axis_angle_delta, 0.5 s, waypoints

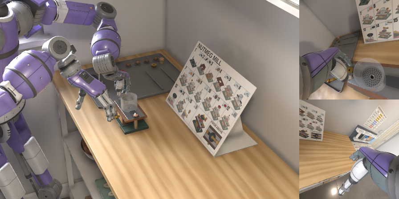R 458 -154 315, 0 0 -100, 100 0 0, 96, tips 15 -12 123, 21 106 124, 4 106 125, -13 107 122. L 347 285 90, 0 0 -100, -8 -100 0, 20, tips 16 -30 124, 24 -65 125, 6 -66 125, -10 -40 61. Base. Camera 1050 -1220 1120, -31 79 -54, 93 36 0

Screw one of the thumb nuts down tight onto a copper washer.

right position: -0.1 0.0 0.0; rotation: 0.96 0.11 -0.25 0.2
left position: 0.0 0.0 0.0; rotation: 0.00 0.01 -1.00 61.0; gripper: 0.5; thumb: 0.1 -1.2 -0.4; index: -0.1 0.6 -0.1; middle: 0.0 0.7 -0.2; ring: 0.0 -0.1 -0.4
base: 0.0 0.0 0.0
